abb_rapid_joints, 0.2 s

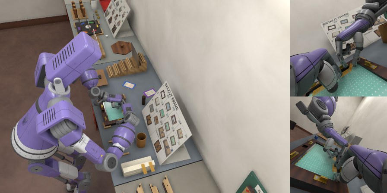R joints 54 22 -51 96 75 -50 -43, 425 97 37, 1 41 -91, 15 90 40, 6, tips 15 32 124, 16 60 125, 6 44 68, -10 42 62. L joints 89 61 -122 126 -36 -55 122, 423 141 26, 39 -26 -88, -89 16 -43, 0, tips 21 -44 80, 17 -48 125, 6 -43 74, -10 -41 66. Torso joints 442. Base. Camera 146 -972 1388, 25 63 -73, 95 -32 4
T_ROB_R: MoveAbsJ [53.6,21.7,-50.6,96.1,75.3,-49.6,-42.9], vmax, fine, tool0;
T_ROB_R: g_MoveTo 5.5;
T_ROB_R: Set_thumb [14.7,31.5,124.1];
T_ROB_R: Set_index [15.7,60.3,124.9];
T_ROB_R: Set_middle [6.4,43.8,68.3];
T_ROB_R: Set_ring [-9.8,41.8,61.9];
T_ROB_L: MoveAbsJ [89.4,61.0,-121.7,126.1,-35.8,-54.7,121.8], vmax, fine, tool0;
T_ROB_L: g_MoveTo 0.0;
T_ROB_L: Set_thumb [21.4,-44.2,80.2];
T_ROB_L: Set_index [17.1,-48.1,124.6];
T_ROB_L: Set_middle [6.0,-43.4,74.4];
T_ROB_L: Set_ring [-9.9,-40.5,66.4];
Set_torso [442.3];
Set_base [0.0,0.0,0.0];

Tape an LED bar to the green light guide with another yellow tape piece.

T_ROB_R: MoveAbsJ [53.6,22.1,-50.4,96.5,75.5,-49.8,-42.9], vmax, fine, tool0;
T_ROB_R: g_MoveTo 7.4;
T_ROB_R: Set_thumb [15.3,30.1,124.3];
T_ROB_R: Set_index [15.5,60.2,124.9];
T_ROB_R: Set_middle [6.3,43.7,72.8];
T_ROB_R: Set_ring [-9.8,40.7,65.0];
T_ROB_L: MoveAbsJ [89.3,60.8,-121.7,125.7,-35.8,-54.7,121.9], vmax, fine, tool0;
T_ROB_L: Set_thumb [21.4,-44.3,80.2];
T_ROB_L: Set_index [16.9,-49.0,124.7];
T_ROB_L: Set_middle [6.1,-43.0,74.5];
T_ROB_L: Set_ring [-10.0,-40.6,66.1];
